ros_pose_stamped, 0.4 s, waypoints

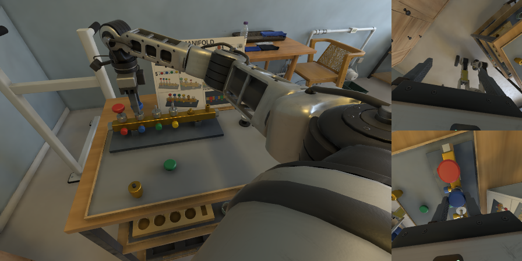R 564 -265 947, 1 0 -100, 82 -57 0, 39. L 364 275 1072, 0 0 -100, 0 -100 0, 110. Base. Head -47 43. Camera 96 -60 1270, 50 -53 -69, -73 -69 0
right_pose: {position: {x: 0.5639, y: -0.2646, z: 0.9473}, orientation: {x: -0.887, y: -0.462, z: -0.004, w: 0.001}}
right_gripper: {position: 0.0386}
left_pose: {position: {x: 0.3637, y: 0.2755, z: 1.0721}, orientation: {x: 1.000, y: 0.000, z: 0.000, w: 0.000}}
left_gripper: {position: 0.1100}
base: {forward: 0.0000, left: 0.0000, turn_left: 0.000}
head: {pan: -0.814, tilt: 0.756}

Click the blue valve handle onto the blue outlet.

right_pose: {position: {x: 0.5632, y: -0.2652, z: 0.9513}, orientation: {x: -0.887, y: -0.462, z: 0.001, w: 0.001}}
right_gripper: {position: 0.0305}
left_pose: {position: {x: 0.3642, y: 0.2752, z: 1.0730}, orientation: {x: 1.000, y: 0.000, z: 0.000, w: 0.000}}
